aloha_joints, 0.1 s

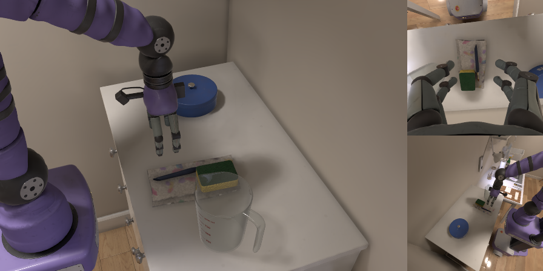R joints -32 -3 -21 127 -1 56 -74, 370 53 164, 0 0 -100, 8 100 0, 75, tips 18 -46 147, 18 45 147, -18 45 147, -18 -46 147. Torso joints 507. Camera 232 -622 790, 24 70 -68, 94 -33 0
[-0.550, -0.057, -0.370, 2.216, -0.022, 0.974, -1.300, 0.59, 0.018, -0.046, 0.147, 0.018, 0.045, 0.147, -0.018, 0.045, 0.147, -0.018, -0.046, 0.147, 0.507]

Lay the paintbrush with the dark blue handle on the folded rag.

[-0.555, -0.146, -0.347, 2.227, -0.055, 1.054, -1.256, 0.60, 0.018, -0.046, 0.146, 0.018, 0.046, 0.147, -0.018, 0.045, 0.147, -0.018, -0.045, 0.147, 0.507]
